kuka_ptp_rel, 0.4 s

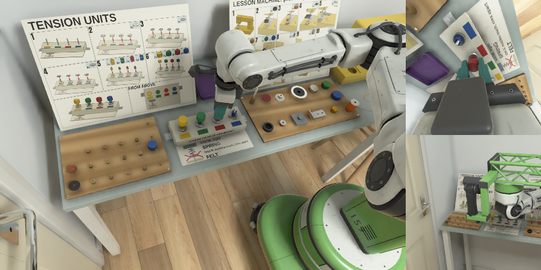R joints 129 87 -101 130 81 -84 -157, 452 -401 68, 0 0 -100, 36 93 0, 25. Torso joints 370. Base. Camera 722 42 704, -26 -49 -83, -95 30 12

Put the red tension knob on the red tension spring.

PTP_REL {A1 0.18, A2 -1.15, A3 0.20, A4 -0.01, A5 -0.80, A6 -0.94, A7 12.37}
GRIP(18.9)
